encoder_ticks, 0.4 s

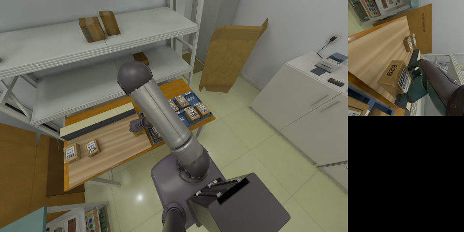R joints -19 48 -11 124 -49 -51 -37, 486 165 882, 62 1 -79, -1 100 1, 51, tips 15 2 125, 16 91 126, 7 45 62, -10 42 56, -22 42 51. Torso joints 745. Base. Camera 5 121 1619, 49 -27 -83, -47 -88 0
1829,2592,1922,3454,1493,1472,1632,51,15,2,125,16,91,126,7,45,62,-10,42,56,-22,42,51,745,0,0,2048

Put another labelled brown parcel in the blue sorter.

1991,2603,1827,3507,1299,1342,1601,36,15,18,125,16,76,126,7,45,62,-10,42,56,-21,42,51,745,0,0,2048
